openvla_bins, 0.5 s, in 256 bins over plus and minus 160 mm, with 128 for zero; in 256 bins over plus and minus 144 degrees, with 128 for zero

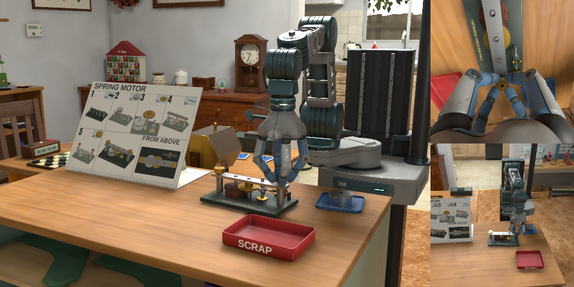R 156 77 1152, 1 97 23, 100 -2 5, 21, tips 0 -20 156, 20 0 157, 0 20 157, -20 0 157. Base. Camera 423, -1 -97 -23

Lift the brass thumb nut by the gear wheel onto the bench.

128 126 127 128 102 122 10 128 127 129 128 128 128 128 128 128 128 128 128 128 128 128
